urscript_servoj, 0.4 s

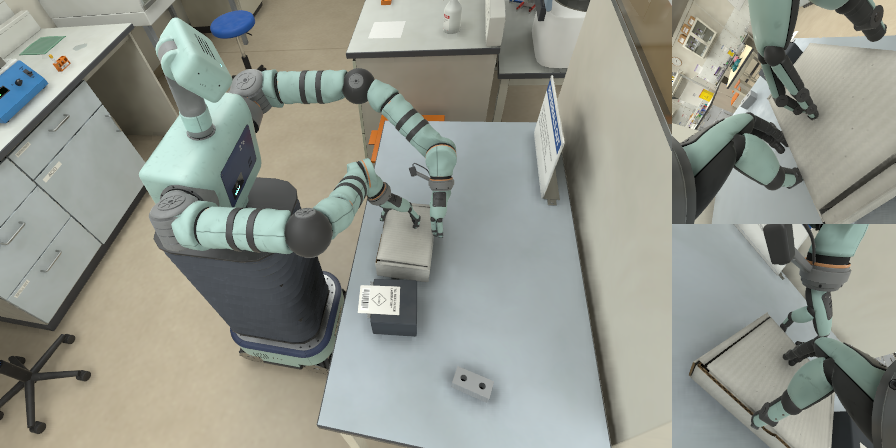R joints 102 29 -97 97 83 -82 125, 508 25 884, -8 0 -100, 100 -2 -8, 79, tips 13 -5 105, 18 86 105, 3 86 105. L joints 99 29 -112 53 -34 49 88, 616 33 860, 8 1 -100, -4 100 0, 33, tips 13 -17 104, 17 -62 106, 4 -62 105. Torso joints 224. Base. Camera 620 -648 1762, -25 57 -78, 96 22 -16
servoj([1.7862, 0.5059, -1.6897, 1.6879, 1.4436, -1.4340, 2.1761]) # right
rq_move(6) # right
set_thumb([0.013, -0.005, 0.105]) # right
set_index([0.018, 0.086, 0.105]) # right
set_middle([0.003, 0.086, 0.105]) # right
servoj([1.7297, 0.5132, -1.9576, 0.9181, -0.5934, 0.8631, 1.5274]) # left
rq_move(152) # left
set_thumb([0.013, -0.017, 0.104]) # left
set_index([0.017, -0.062, 0.106]) # left
set_middle([0.004, -0.062, 0.105]) # left
set_torso([0.224])
set_base([0.000, 0.000, 0.0000])

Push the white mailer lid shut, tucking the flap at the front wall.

servoj([1.7630, 0.5046, -1.6619, 1.6211, 1.5439, -1.3991, 2.0551]) # right
rq_move(2) # right
set_thumb([0.013, -0.004, 0.105]) # right
set_middle([0.003, 0.090, 0.105]) # right
servoj([1.7284, 0.5112, -1.9577, 0.9140, -0.5945, 0.8662, 1.5237]) # left
set_index([0.018, -0.061, 0.105]) # left
set_base([0.000, 0.000, -0.0003])
